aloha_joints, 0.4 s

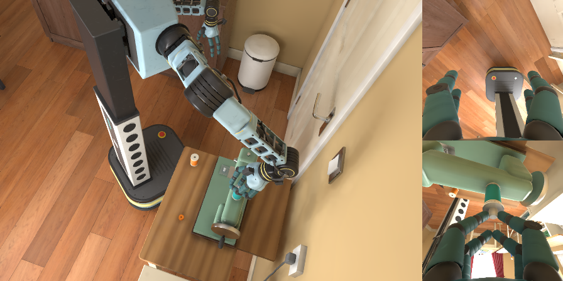R joints 32 129 -85 94 124 -79 80, 53 -600 313, -40 29 -87, -58 -81 -1, 12, tips 19 -13 131, 19 15 130, -19 7 129, -19 -8 129. L joints 23 21 -40 93 31 -97 129, 437 137 120, 0 0 -100, 0 -100 0, 112, tips 19 66 131, 19 -66 131, -19 -66 131, -19 66 131. Torso joints 791. Base. Camera -312 -855 1308, 33 38 -86, 83 -54 8
[0.395, 0.372, -0.706, 1.632, 0.534, -1.699, 2.253, 1.00, 0.019, 0.066, 0.131, 0.019, -0.066, 0.131, -0.019, -0.066, 0.131, -0.019, 0.066, 0.131, 0.554, 2.248, -1.477, 1.643, 2.160, -1.378, 1.399, 0.10, 0.019, -0.013, 0.131, 0.019, 0.015, 0.130, -0.019, 0.007, 0.129, -0.019, -0.008, 0.129, 0.791, 0.000, 0.000, 0.000]

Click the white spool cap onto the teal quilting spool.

[0.397, 0.368, -0.709, 1.631, 0.532, -1.702, 2.256, 1.00, 0.019, 0.066, 0.131, 0.019, -0.066, 0.131, -0.019, -0.066, 0.131, -0.019, 0.066, 0.131, 0.556, 2.223, -1.499, 1.632, 2.156, -1.353, 1.399, 0.00, 0.018, -0.008, 0.129, 0.019, 0.007, 0.128, -0.019, 0.004, 0.128, -0.019, -0.005, 0.128, 0.791, 0.000, 0.000, 0.000]
